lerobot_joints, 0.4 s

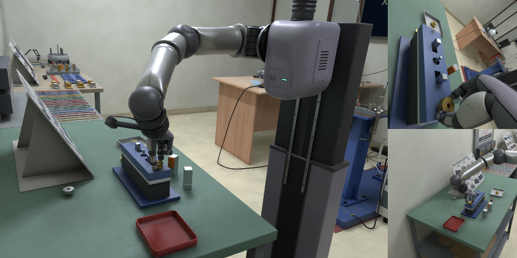R joints 93 6 58 56 118 102 9, 492 -60 107, 0 0 -100, -82 -57 -1, 11, tips 13 23 105, 13 56 105, 5 37 54, -8 34 49. Torso joints 827. Base. Camera 886 547 436, -61 -73 -31, -78 63 5
{"j1.pos": 92.5, "j2.pos": 6.2, "j3.pos": 57.5, "j4.pos": 56.0, "j5.pos": 117.5, "j6.pos": 101.5, "j7.pos": 9.1, "grip.pos": 14, "thumb_x.pos": 13.1, "thumb_y.pos": 23.0, "thumb_z.pos": 104.5, "index_x.pos": 12.8, "index_y.pos": 56.3, "index_z.pos": 105.1, "middle_x.pos": 5.1, "middle_y.pos": 37.0, "middle_z.pos": 54.1, "ring_x.pos": -8.3, "ring_y.pos": 34.2, "ring_z.pos": 48.7, "t1.pos": 827.3, "forward.pos": 0.0, "left.pos": 0.0, "turn_left.pos": 0.0}

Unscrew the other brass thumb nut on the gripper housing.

{"j1.pos": 103.5, "j2.pos": 8.9, "j3.pos": 50.2, "j4.pos": 86.6, "j5.pos": 91.7, "j6.pos": 87.6, "j7.pos": -23.7, "grip.pos": 0, "thumb_x.pos": 13.9, "thumb_y.pos": 40.9, "thumb_z.pos": 98.7, "index_x.pos": 14.7, "index_y.pos": 39.9, "index_z.pos": 99.5, "middle_x.pos": 5.1, "middle_y.pos": 38.0, "middle_z.pos": 52.7, "ring_x.pos": -8.3, "ring_y.pos": 35.2, "ring_z.pos": 47.0, "t1.pos": 825.6, "forward.pos": 0.0, "left.pos": 0.0, "turn_left.pos": 0.0}
